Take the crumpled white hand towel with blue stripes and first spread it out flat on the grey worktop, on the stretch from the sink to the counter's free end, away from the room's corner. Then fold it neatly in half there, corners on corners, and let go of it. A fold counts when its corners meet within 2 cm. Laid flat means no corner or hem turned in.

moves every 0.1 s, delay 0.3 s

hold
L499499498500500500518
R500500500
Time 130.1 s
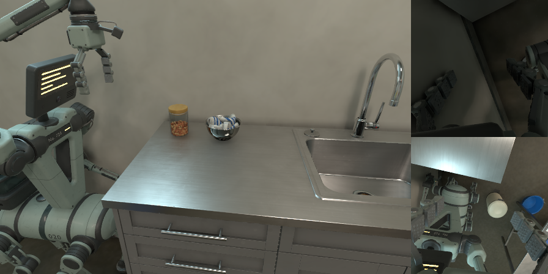C526 R424545426500600500484500401116e351524408 L404771548522597510469517407097e313682563

hold
hold
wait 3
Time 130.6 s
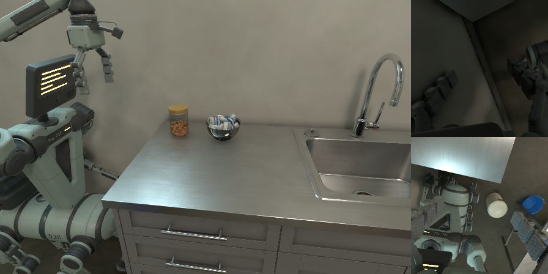C526 R424545426500600500484500401116e351524408 L404771548522597511469517407097e314682563

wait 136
L501498498500500500460
L503495498500499499460
L510486497498496497460
L515478497495492496460
L518474497493491495460
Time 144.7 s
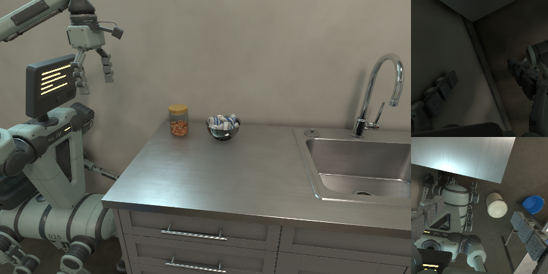C526 R424545426500600500484500401116e351524408 L404771548522597511469517407098e314682563

L520469494492491494465
L519465487490493494500
L516463478488495495500
L513461470487497495500
L511460465485499495500
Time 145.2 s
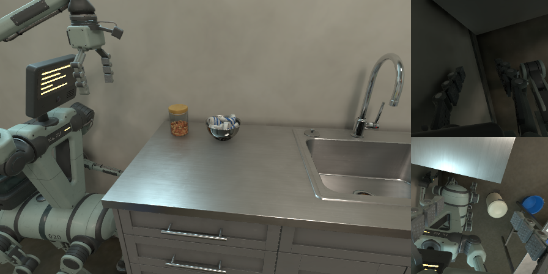C526 R424545426500600500484500401116e351524408 L412758546529596504482509402055e313683562

L508460462484501496500
L505459459484503496500
L503459456483504496500
L500460455483506497500
L497460454482507498500
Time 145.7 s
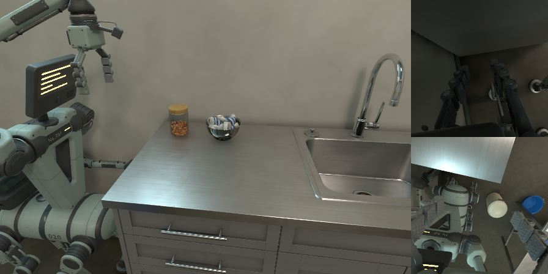C526 R424545426500600500484500401116e351524408 L419734527538590477486481403040e313684558

L494461454483509498500e505504494
L492462455483511498500e508505494
L491462457484512499500e512505497
L491462459485513499500e517506498
L491462460485514499500e521508497
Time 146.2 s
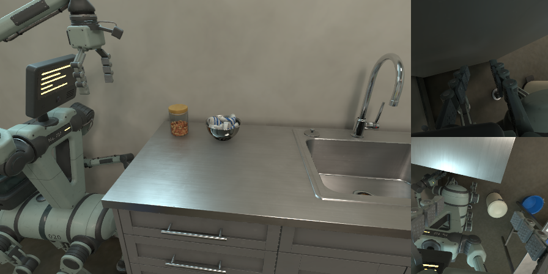C526 R424545426500600500484500401116e351524408 L418713504538577449474455414040e315685556

L491461461486515499500e526510495
L491460463488515499500e530510492
L491459464489515498500e532509488
L491459465489515498500e534508485
L491458467490514498500e535507483
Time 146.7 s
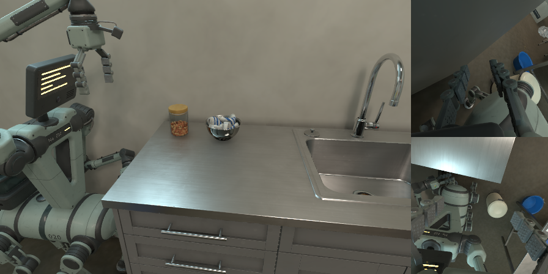C526 R424545426500600500484500401116e351524408 L413692481523558421454435439040e325689554

L490457468491513497500e535506480
L489456469492512496500e535504477
L490457471493511496500e535501475
L490456472493510496500e534498473
L490456474494508495500e533496472
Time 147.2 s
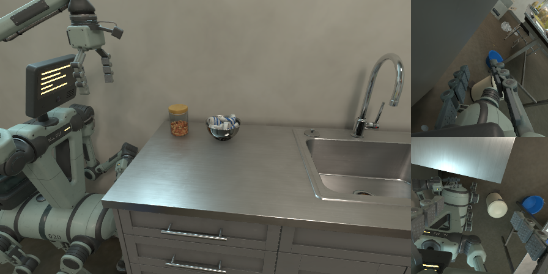C526 R424545426500600500484500401116e351524408 L407666460499539408437428470040e348694542

L493456477494506495500e534494475
L495455480494504495500e540492487
L498456483494502495500e540490492
L501457486493500495500e540487496
L505458490493498495500e536486493
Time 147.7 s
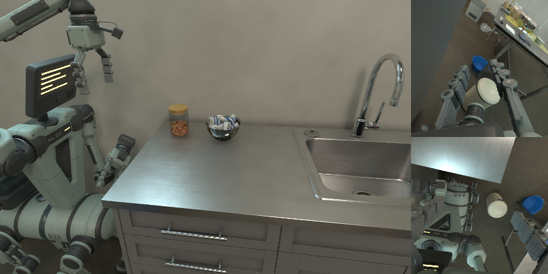C526 R424545426500600500484500401116e351524408 L403643446488530405428432487040e364692530

L507462494494497495500e528486486
L505476497e514492488
Le502498496
L501500500
hold
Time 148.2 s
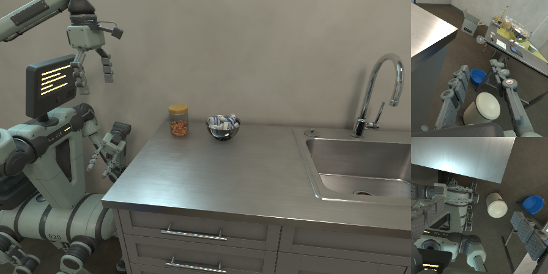C526 R424545426500600500484500401116e351524408 L404618439492521403421439494040e387684524

hold
hold
R500498500 L500498500
R500491500e500491500 L500491500e499492501
R500483500e499482500 L500483500e498483501
R499477500e500478500 L499478500e500478500
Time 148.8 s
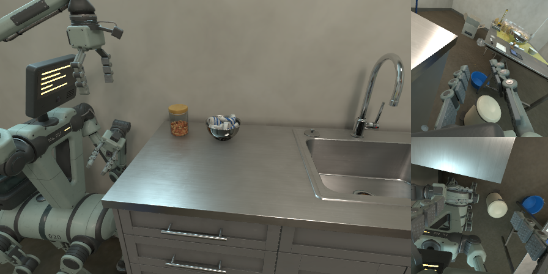C526 R424545426500600500484500401116e351524408 L404618439492520402421439494040e387684523

R500476500e502480501 L500477500e503478499
R501477500e502480501 L500476500e503478499
R500482500e499479500 L500481500e498480501
R500489500e497483498 L500489500e494487503
Le496495503
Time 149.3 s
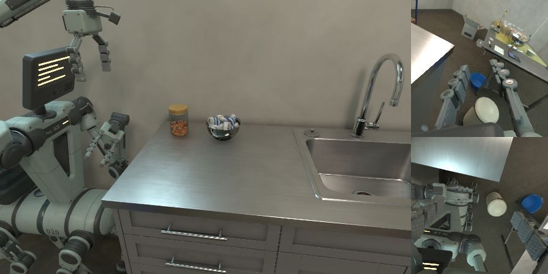C526 R424535426500600500484500401116e352515409 L404608439492520402421439494040e387675523

R500500500
hold
hold
hold
hold
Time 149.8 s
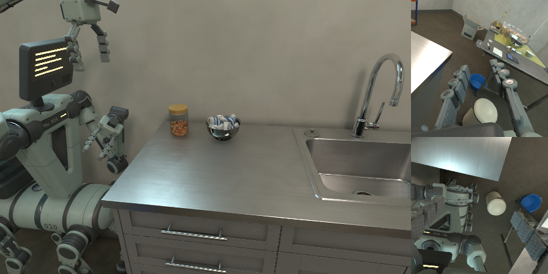C526 R424530426500600500484500401116e351509408 L404603439492520402421439494040e386669524

L501499497
L502499493501500499500
L503499488503501498500e514493496
L505499483504501498500e520488495
L507499478505501497500e523485493
L508499473506501496500e526481491
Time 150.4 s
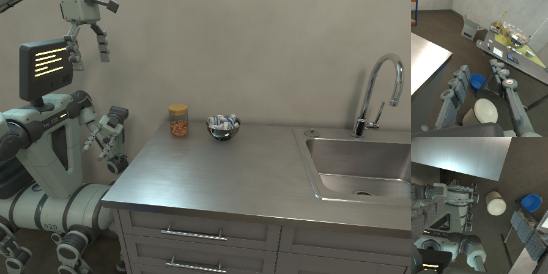C526 R424530426500600500484500401116e351509408 L405603437492521403421440493040e389667522

L509499470507501494500e529476490
L510500468509500493500e531472489
L512502466510498492500e533467489
L514504465511497490500e532463489
L518505465512496489500e531459488
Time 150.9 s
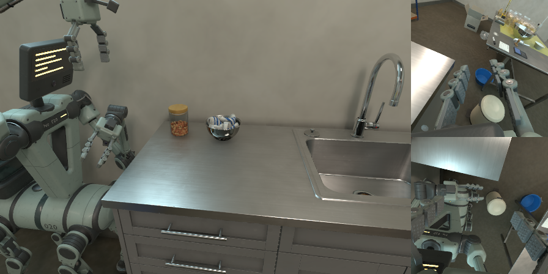C526 R424530426500600500484500401116e351509408 L409602422492534406416448488040e405655517

L521506467512494488500e529456488
L525506470512493486500e526454489
L530504474512492485500e522452490
L535501478511491484500e519451491
L538498483510490484500e515453492
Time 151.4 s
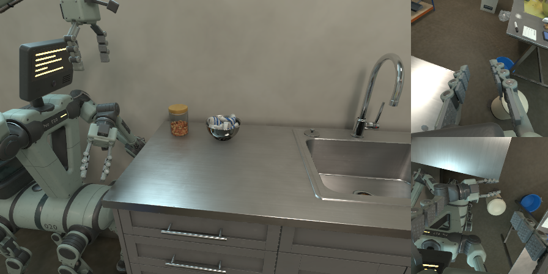C526 R424530426500600500484500401116e351509408 L419605403508555417409470472040e421632511

L503503499500499500500
hold
hold
hold
hold
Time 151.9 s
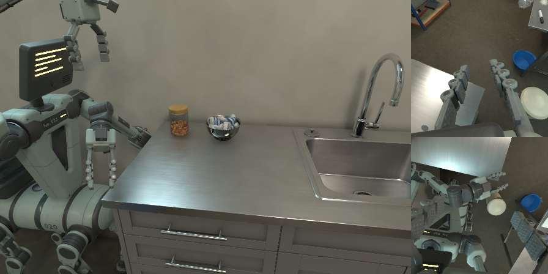C526 R424530426500600500484500401116e351509408 L425606398518560422408481465040e424626509

L499500499
L499501493499499501500
L498505482496495501500e499498495
L494508470493492500500e498496491
L489510460490492500500e496497487
L482513453486493499500e494497484
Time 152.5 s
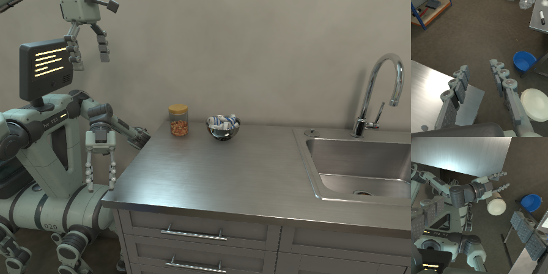C526 R424530426500600500484500401116e351509408 L424607394520558421410479462040e423626508

L473515450483495498500e493497483
L462516452482500498500e493497483
L453519457483505498500e492497483
L448522464486510499500e492496484
L446523472489513499500e493496486
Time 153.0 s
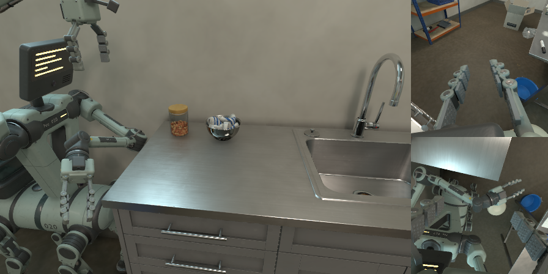C526 R424530426500600500484500401116e351509408 L412615369529535411413470460040e420624499

L452523481492513499500e495497489
L462519489495511499500e497497493
L477512495498507500500e499497497
L490505498e500497498
L498502500500501500500e501498500
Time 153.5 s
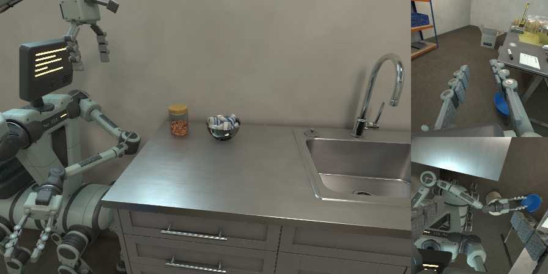C526 R424530426500600500484500401116e351509408 L388626356513517402407467482040e416623493

hold
hold
L501497497500502500500
L503494494499503499500
L505491493499504499500
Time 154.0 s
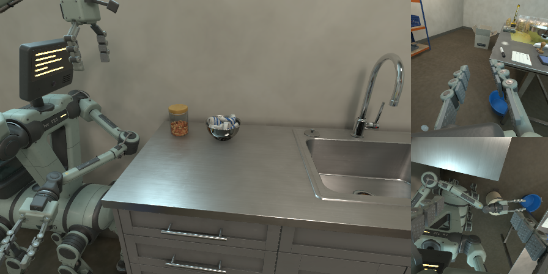C526 R424530426500600500484500401116e351509408 L384628355509516402407467487040e416622491

L506489493500505499500
L508488494501504499500
L509486496502503499500
L512484501504502499500
L516483507505501500500
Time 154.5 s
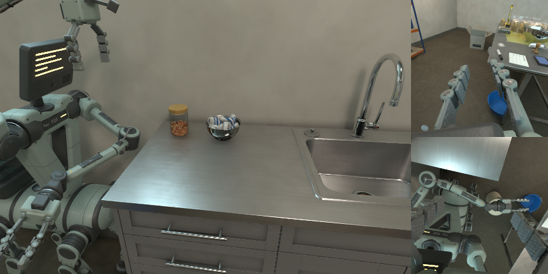C526 R424530426500600500484500401116e351509408 L387623351502515401405468494040e418614490

L520483515506501500500
Re499500500 L523483522508500499500e514441519
L528483528510498499500
R500500500 L531483532511497500500
L535485534512495501500
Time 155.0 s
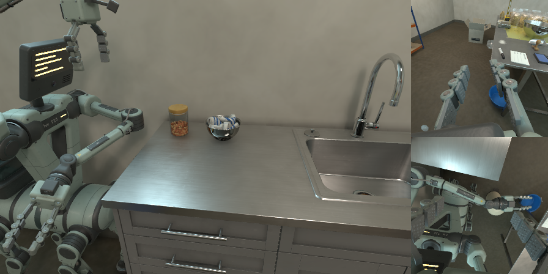C526 R424530426500600500484500401116e351509408 L395615356499524403405470493040e424597494

L536488534512494501500
L533492529510495502500e483439519
L530495523508495502500e479448512
L529497520507495502500e475454506
L531496520507495503500e480466507
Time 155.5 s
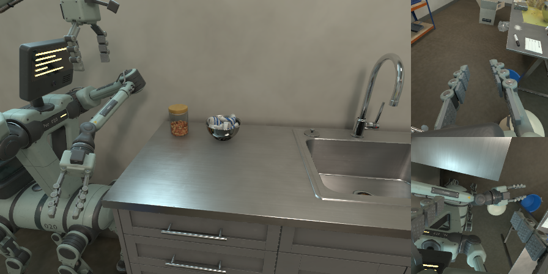C526 R424530426500600500484500401116e351509408 L415606375507545411407471478040e423554510

L537495523507492504500e498490516
L541496527508490505500e513508523
L545498530509488506500
L549496532509485508500
L551495534509481509500
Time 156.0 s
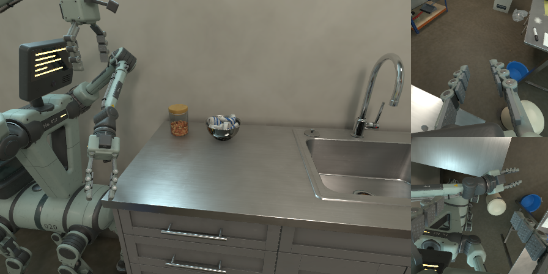C526 R424530426500600500484500401116e351509408 L434604388515557419413470462040e419543518

L552494535509479509500e499496509
L550492535508478509500e496492505
L548490535506476509500e495491502
L544486536505475508500e492489500
L540482539505474507500e490487499
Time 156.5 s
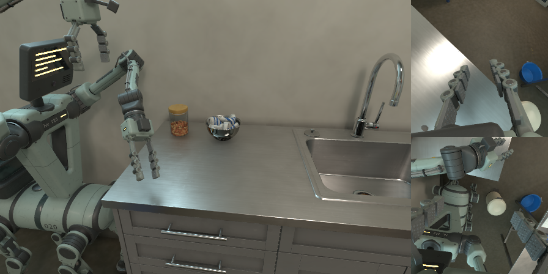C526 R424530426500600500484500401116e351509408 L462601407529573438438465430040e421544526

L535477540504473506500e488484499
L531473542503473504500e487482499
L526470543503473502500e485482499
L523467545503472501500e484482499
L520464545502473500500e484483499
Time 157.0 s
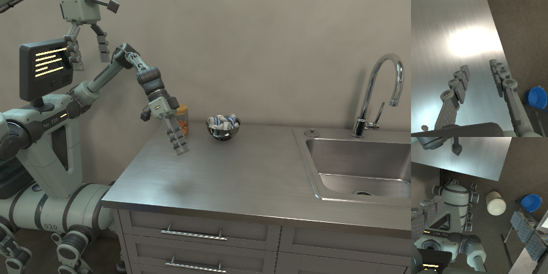C526 R424530426500600500484500401116e351509408 L483590429544582463485466407040e416536527

L518463546501473499500e485484499
L517462547501474498500
L515462547501475497500e492492502
L513462547500475496500e494494503
L512462546500477495500e497497504
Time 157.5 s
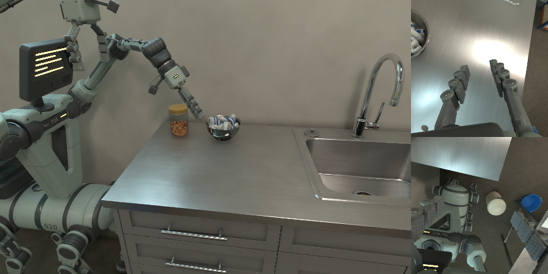C526 R424530426500600500484500401116e351509408 L494572452554583488529468410040e410529527

L511464544500479494500e497497503
L509467542499480494500e499499503
L507469539499482494500e500499503
L506473536499484494500e498497502
L504482524500489496500e498497499
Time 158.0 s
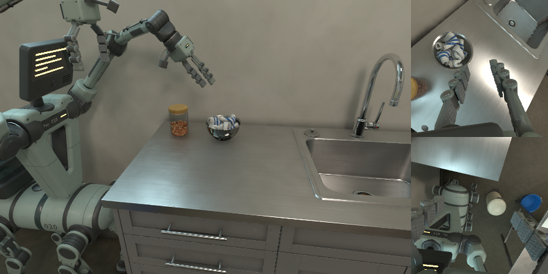C526 R424530426500600500484500401116e351509408 L501549480561578515564462433040e406526530

L502493508
L501500500
hold
hold
R500503500 L500503499
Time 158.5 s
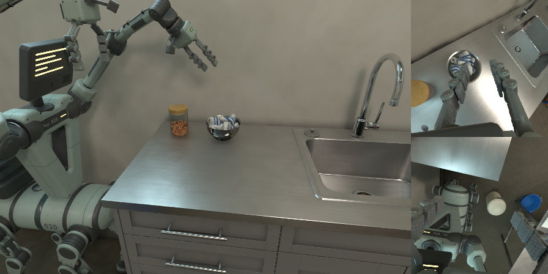C526 R424530426500600500484500401116e351509408 L502541491562575525572458445040e406525530

R500509500e500509500 L500509499e500509500
R500517500e500518501 L500517500e500518499
R500523500e500522500 L500523500e500522501
R500525500e499521498 L500525500e500520502
R500523500e499521498 L500523500e500520502
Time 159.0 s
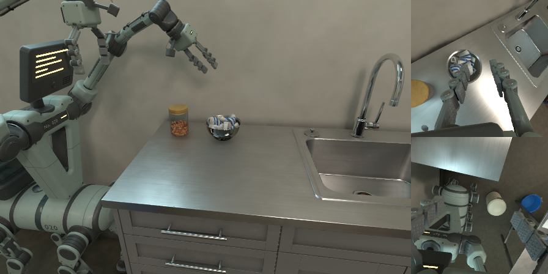C526 R424533426500600500484500401116e351510408 L502544491562574525572458445040e406526531

R500520500e500520500 L500521500e500520500
R500520500e500520500 L500521500e500520500
R500520500e501520500 L500520500e500520500
R500518500e501520501 L500517500e500520499
R500513500e503519504 L500513500e500520496
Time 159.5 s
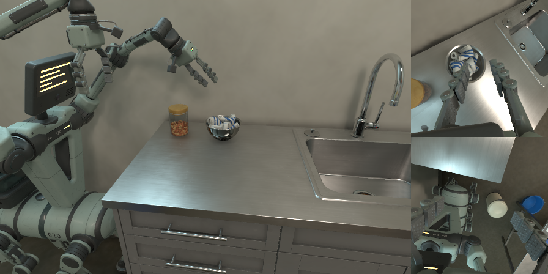C526 R424546426500600500484500401116e350522407 L502557491562574525572458445040e406538531

R500506500e503512503 L500506500e500512496
hold
hold
L500501500
hold
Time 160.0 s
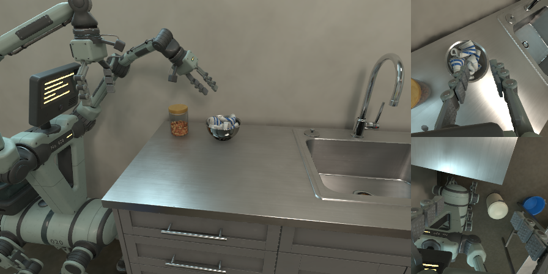C526 R424553426500600500484500401116e351532408 L502564491562574525572458445040e406548530

hold
L502504503499500500500
L506509506499500501500
L511517511498500503500
L515524515497500504497
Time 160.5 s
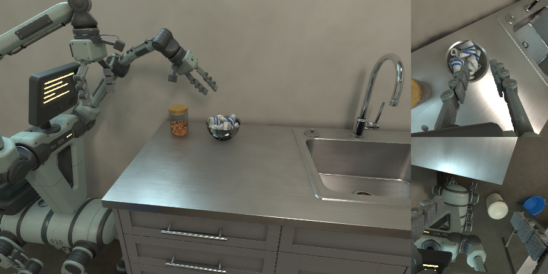C526 R424553426500600500484500401116e351532408 L503565491562574524572458445040e406548531

L520530519497500505500
L523533521496501506496
L523535521496501506500e515517511
L522534520497500505500
R500500500 L520531516498500503500
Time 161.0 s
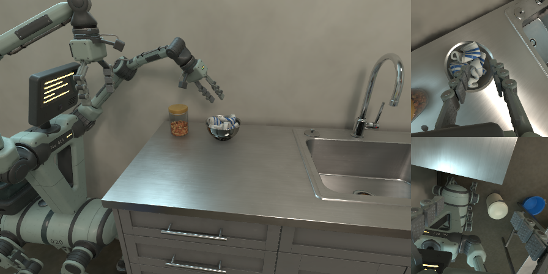C526 R424553426500600500484500401116e351532408 L512579500556581520575461447036e413555537

L518529512498500502500e515520509
L515524508
L513521506
L509516503
L507512502
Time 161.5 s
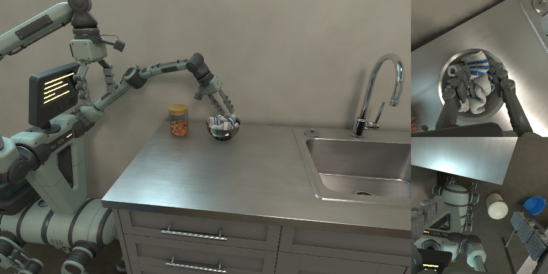C526 R424553426500600500484500401116e351532408 L523595508550585516577464448036e421565541

L505508501
L503505501
L502502500
L501501500
hold
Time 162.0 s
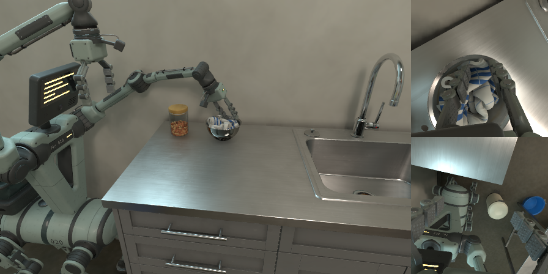C526 R424553426500600500484500401116e351532408 L527602509551585516577464448036e423568541

L500500500500500500490
L500500500500500500490
L500500500500500500490
hold
L500500500500500500490
L500500500500500500490
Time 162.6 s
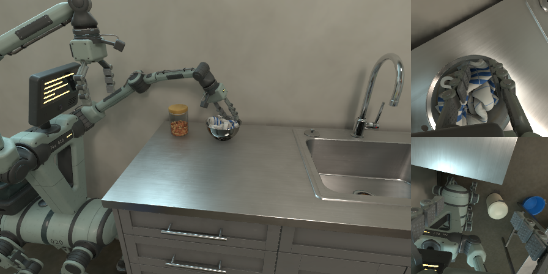C526 R424553426500600500484500401116e351532408 L527602509551585516577464448036e424569541

L500500500500500500490
L500500500500500500492
L500500500500500500492
L500500500500500500495
hold
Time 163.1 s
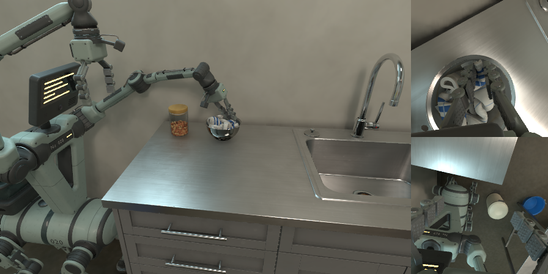C526 R424553426500600500484500401116e351532408 L527602509551585516577464448010e424569541

hold
hold
L500500500500500500490
hold
hold
hold
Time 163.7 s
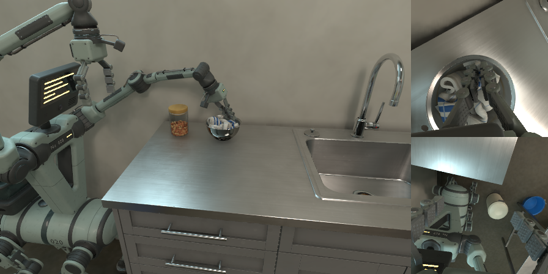C526 R424553426500600500484500401116e351532408 L527602509551585516577464448004e424569541

hold
R502500500501502499500 L500495500
R505501499503505498493e501502492 L499488499500501498500
R508501497505508496500e503505485 L497477497500501496500
R512501496507512495486e502507481 L497468496500501495500
R515502495509515494500e502509477 L496460494501501494500
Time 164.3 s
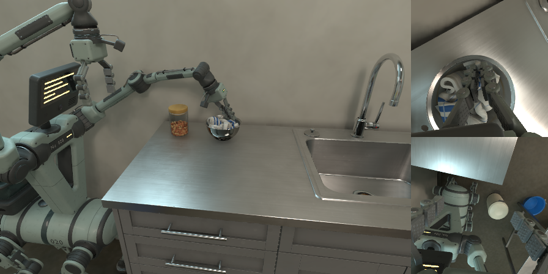C526 R424553426501600500483501402116e351532408 L527601509551585516577464448004e424569540

R518502494510517492487e501512473 L496455494501502493500
R518502494511518491500e500514472 L494451494500502491500
R518502495511517492491e499514473 L494448494500502490500
R518502494511517492500e499514473 L493444493501502488500
R518502493511518492491e499516474 L492443492501503487500
